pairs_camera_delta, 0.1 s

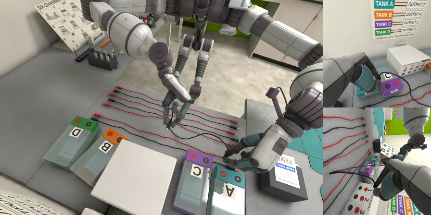R 33 53 570, -35 94 -2, 92 33 -21, 0, tips 20 44 153, 24 71 155, 9 56 78. L 221 159 492, -49 39 78, 35 -73 58, 0, tips 21 -46 153, 25 -72 154, 9 -56 79. Base. Camera 632, 4 -62 -78

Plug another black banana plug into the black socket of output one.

R: position x=+17 y=+14 z=-4 rotation rx=+0.1 ry=-1.6 rz=-2.0 grip=+1 thumb thumb_x=+2 thumb_y=+8 thumb_z=-2 index index_x=+1 index_y=-7 index_z=-2 middle middle_x=+0 middle_y=+0 middle_z=+0 | L: position x=-8 y=+8 z=+6 rotation rx=+1.7 ry=-3.1 rz=+2.6 thumb thumb_x=+3 thumb_y=-17 thumb_z=-6 index index_x=+3 index_y=+17 index_z=-6 middle middle_x=+0 middle_y=+0 middle_z=+0 | base forward=+0 left=+0 turn_left=+0.0
